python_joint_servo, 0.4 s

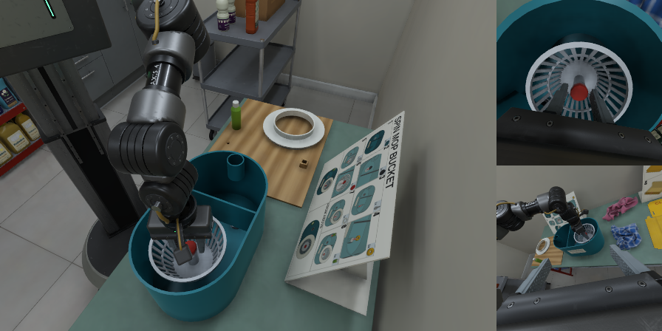R joints 73 65 -43 144 -62 0 -44, 442 -199 460, 47 69 -55, 66 -69 -30, 110. L joints 85 -1 -112 47 -70 11 -74, 627 88 140, 0 0 -100, -58 -81 0, 42. Torso joints 916. Base. Camera 931 16 705, -54 41 -74, 60 80 0
right.servo_j([1.278, 1.140, -0.743, 2.509, -1.086, -0.001, -0.764])
right.gripper.move(0.110)
left.servo_j([1.482, -0.023, -1.956, 0.826, -1.225, 0.193, -1.291])
left.gripper.move(0.042)
torso.move(0.916)
base.move(0.000, 0.000, 0.000)

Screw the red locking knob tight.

right.servo_j([1.285, 1.138, -0.742, 2.509, -1.090, 0.002, -0.759])
left.servo_j([1.467, -0.024, -1.906, 0.804, -1.261, 0.150, -0.375])
torso.move(0.915)
